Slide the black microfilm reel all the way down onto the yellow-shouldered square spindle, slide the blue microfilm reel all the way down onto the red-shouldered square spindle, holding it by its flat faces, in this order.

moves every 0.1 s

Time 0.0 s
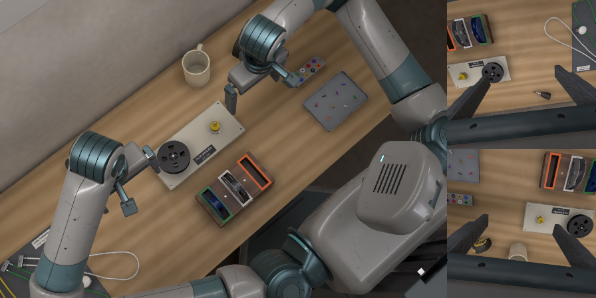C574 R517756361500600500422500437128e567726418 L448742300500600500423500437128e427713228

R502499500 L502499500
B499503500
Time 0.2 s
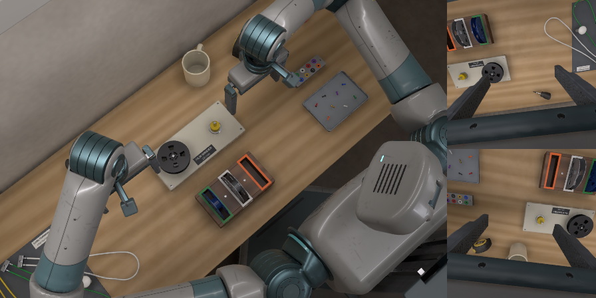C574 R517756361500600500423500437128e567726418 L448742300500600500423500437128e427713228

B497513500
B494526500
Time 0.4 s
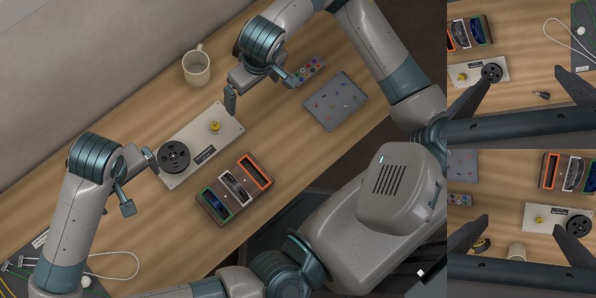C574 R516756360500600500422500437128e566726417 L447741298500600499423500437128e426713226

B490538499
B487548500
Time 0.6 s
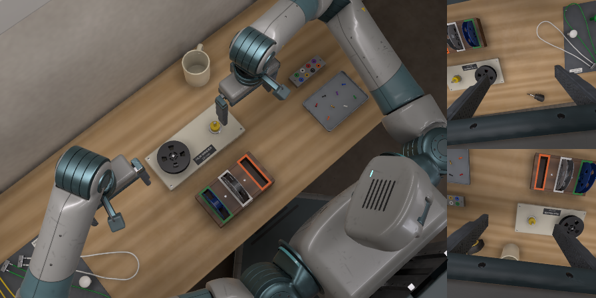C574 R512756355500600500422500437128e562726411 L443742293500600499422500437128e421713220

B485556500
R500499498 L500499498 B484562500
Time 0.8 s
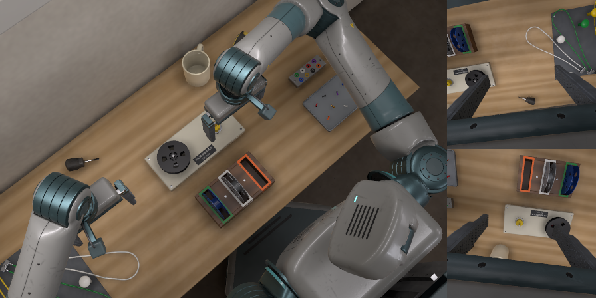C574 R503756341500600500422500437128e555726401 L434742280500600500423500437128e414713210

B484564499
B484563499
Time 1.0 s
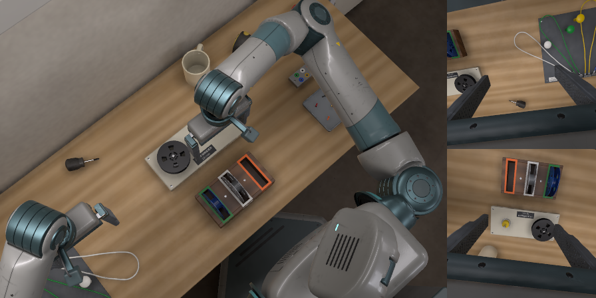C574 R494756330500600500422500437128e546726390 L425742268500600500422500437128e406713199

B485560499
B486554500
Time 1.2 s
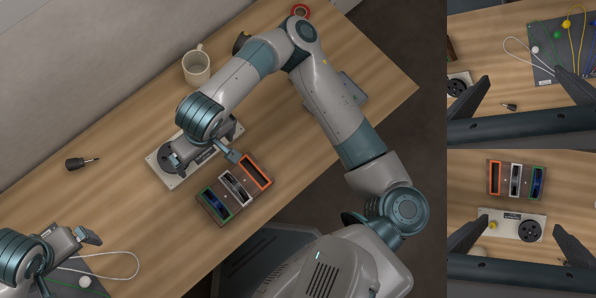C574 R486756320500600500422500437128e539726379 L417742258501600500422500437128e398713189

B489545500
B491534500
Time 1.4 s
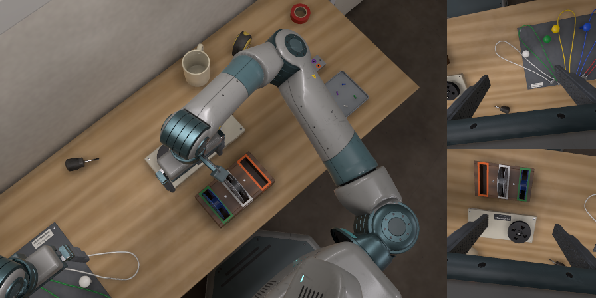C574 R482756314500600500422501437128e533726371 L413742252501600500422501437128e392713181

B495522500
B498510500
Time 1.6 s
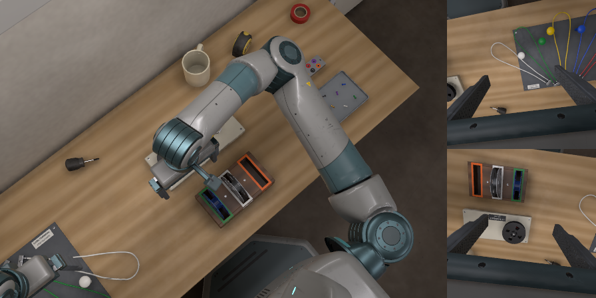C574 R479756310500600500422501437128e530726367 L410742248501600500422501437128e389713177

hold
hold
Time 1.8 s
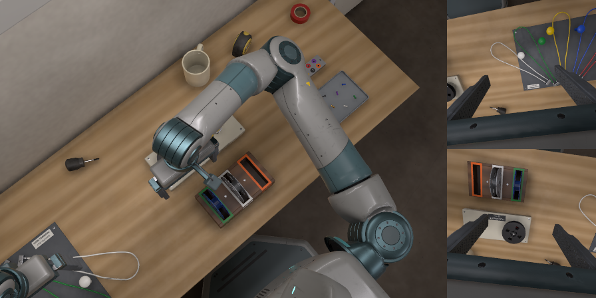C574 R479756310500600500422500437128e530726367 L409742248500600500422500437128e388713177

hold
hold
